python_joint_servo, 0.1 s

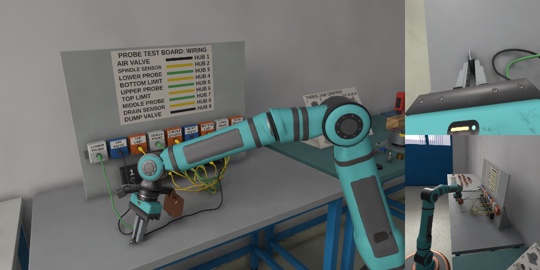R joints -33 13 95 19 57 125, 684 471 16, 7 37 -93, 98 -18 0, 13. Base. Camera 12 948 582, 61 -74 -30, -78 -62 -5
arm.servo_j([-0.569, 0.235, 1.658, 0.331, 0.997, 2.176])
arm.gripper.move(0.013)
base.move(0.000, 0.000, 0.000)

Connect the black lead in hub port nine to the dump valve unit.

arm.servo_j([-0.568, 0.233, 1.648, 0.329, 1.010, 2.174])
arm.gripper.move(0.000)
